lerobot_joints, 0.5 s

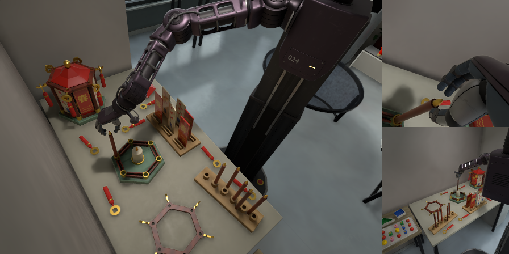R joints 64 56 -93 63 44 -45 80, 557 -464 224, 1 -2 -100, 71 -70 2, 25, tips 13 20 104, 20 58 105, 5 58 105, -9 34 54, -18 33 49. Torso joints 886. Base. Camera 853 -21 910, -57 -25 -78, -54 83 12
{"j1.pos": 64.0, "j2.pos": 55.7, "j3.pos": -93.5, "j4.pos": 62.6, "j5.pos": 43.6, "j6.pos": -45.4, "j7.pos": 80.0, "grip.pos": 32, "thumb_x.pos": 13.1, "thumb_y.pos": 20.3, "thumb_z.pos": 104.1, "index_x.pos": 20.4, "index_y.pos": 58.2, "index_z.pos": 104.8, "middle_x.pos": 5.4, "middle_y.pos": 58.5, "middle_z.pos": 104.7, "ring_x.pos": -8.5, "ring_y.pos": 34.3, "ring_z.pos": 54.3, "little_x.pos": -18.0, "little_y.pos": 33.3, "little_z.pos": 49.1, "t1.pos": 885.7, "forward.pos": 0.0, "left.pos": 0.0, "turn_left.pos": 0.0}

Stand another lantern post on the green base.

{"j1.pos": 71.0, "j2.pos": 65.9, "j3.pos": -95.3, "j4.pos": 92.8, "j5.pos": 39.3, "j6.pos": -55.3, "j7.pos": 80.2, "grip.pos": 32, "thumb_x.pos": 13.1, "thumb_y.pos": 20.4, "thumb_z.pos": 104.1, "index_x.pos": 20.4, "index_y.pos": 58.2, "index_z.pos": 104.8, "middle_x.pos": 5.4, "middle_y.pos": 58.7, "middle_z.pos": 104.7, "ring_x.pos": -8.6, "ring_y.pos": 34.5, "ring_z.pos": 54.6, "little_x.pos": -17.4, "little_y.pos": 33.4, "little_z.pos": 48.9, "t1.pos": 884.6, "forward.pos": 0.1, "left.pos": 0.0, "turn_left.pos": 0.0}
